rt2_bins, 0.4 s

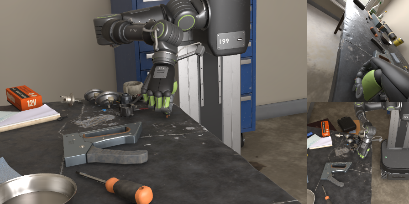R 462 -355 6, -7 4 -100, 82 -56 -8, 0, tips 18 42 97, 23 56 95, 7 50 68, -12 46 61, -26 44 55. Camera 1653 -757 429, -91 28 -30, 31 95 -5

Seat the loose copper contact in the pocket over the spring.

0 128 128 133 128 128 128 255 128 128 128 128 128 128 128 128 128 128 128 128 128 128 128
